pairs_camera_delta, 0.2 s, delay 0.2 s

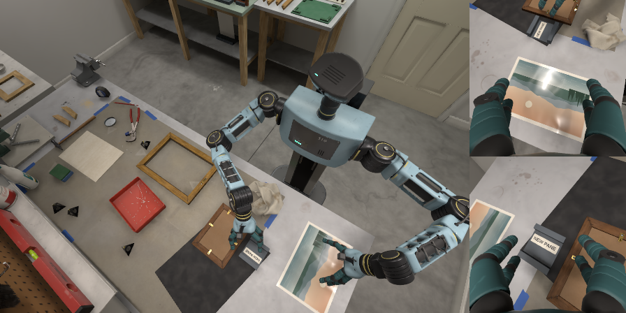R 48 343 898, 11 91 39, -97 1 25, 90, tips 18 -53 131, 19 54 131, -19 53 131, -19 -54 131. L 327 367 803, -50 30 81, 26 -84 47, 112, tips 19 66 131, 19 -66 131, -19 -66 131, -19 66 131. Base. Camera 1047, -6 -50 -86

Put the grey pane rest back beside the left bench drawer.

R: position x=+26 y=-9 z=+2 rotation rx=+13.4 ry=-26.5 rz=-15.5 grip=-36 thumb thumb_x=+0 thumb_y=+19 thumb_z=+0 index index_x=+0 index_y=-19 index_z=+0 middle middle_x=+0 middle_y=-20 middle_z=+0 ring ring_x=+0 ring_y=+18 ring_z=+0 | L: position x=+0 y=+0 z=+0 thumb thumb_x=+0 thumb_y=+0 thumb_z=+0 index index_x=+0 index_y=-1 index_z=+1 middle middle_x=+0 middle_y=+0 middle_z=+0 ring ring_x=+0 ring_y=+0 ring_z=+0 | base forward=+0 left=+0 turn_left=+0.0
